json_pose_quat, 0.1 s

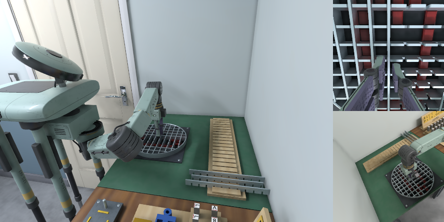R 507 180 927, 0 0 -100, 0 -100 0, 12. Base. Camera 786 -651 1444, -24 88 -41, 97 23 -7
{"arm": {"position": [0.507, 0.180, 0.927], "rotation": [0.000, 1.000, -0.001, 0.000], "gripper": 0.012}, "base": [0.000, 0.000, 0.000]}

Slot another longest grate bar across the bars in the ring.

{"arm": {"position": [0.508, 0.178, 0.936], "rotation": [0.002, 1.000, -0.001, 0.000]}}
